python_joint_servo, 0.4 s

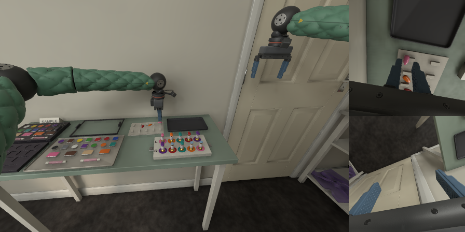R joints 129 50 -113 89 -66 99 -145, 801 -383 296, 0 0 -100, 0 100 0, 110. L joints 108 37 -107 98 -77 82 -25, 805 133 50, 0 0 -100, -99 -12 0, 21. Torso joints 448. Camera 153 4 433, 87 6 -49, 7 -100 0
right.servo_j([2.253, 0.877, -1.970, 1.545, -1.159, 1.721, -2.528])
right.gripper.move(0.110)
left.servo_j([1.880, 0.645, -1.864, 1.718, -1.345, 1.428, -0.428])
left.gripper.move(0.021)
torso.move(0.448)

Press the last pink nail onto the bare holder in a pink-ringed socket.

left.servo_j([1.858, 0.645, -1.872, 1.720, -1.365, 1.411, -0.434])
